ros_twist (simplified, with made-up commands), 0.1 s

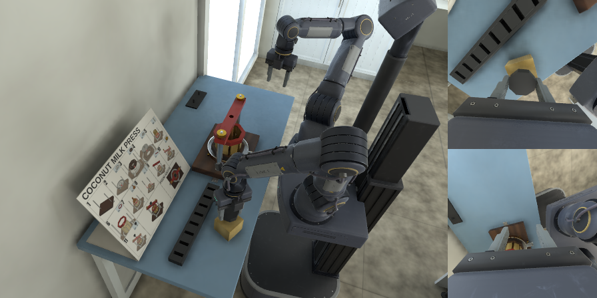R 257 -281 270, -1 0 -100, -95 31 1, 59. L 336 269 99, 0 1 -100, -82 -57 -1, 55. Base. Camera 303 865 1005, 9 -69 -72, -98 -19 7

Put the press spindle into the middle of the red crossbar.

right_twist: {linear: {x: 0.000, y: 0.000, z: 0.000}, angular: {x: 0.00, y: 0.00, z: 0.00}}
right_gripper: {position: 0.059}
left_twist: {linear: {x: -0.002, y: -0.002, z: 0.153}, angular: {x: 0.00, y: 0.00, z: 0.00}}
left_gripper: {position: 0.045}
cmd_vel: {linear: {x: 0.000, y: 0.000}, angular: {z: 0.00}}
